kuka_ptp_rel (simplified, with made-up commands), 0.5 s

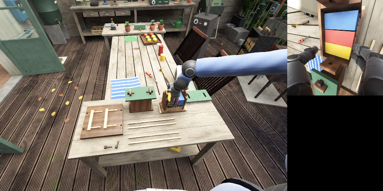R joints 90 52 -112 116 -56 -33 -33, 759 -288 155, 45 -1 -89, -89 1 -45, 105, tips 0 -64 177, 15 63 178, -15 63 178. Torso joints 827. Base. Camera 136 -16 862, 67 -7 -73, -11 -99 0

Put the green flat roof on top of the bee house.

PTP_REL {A1 1.32, A2 1.39, A3 0.26, A4 3.38, A5 -2.80, A6 -0.42, A7 2.37}
GRIP(127.7)
SET_thumb({thumb_x 0.0, thumb_y -14.9, thumb_z 0.0})
SET_index({index_x 0.0, index_y 14.9, index_z 0.0})
SET_middle({middle_x 0.0, middle_y 15.0, middle_z 0.0})
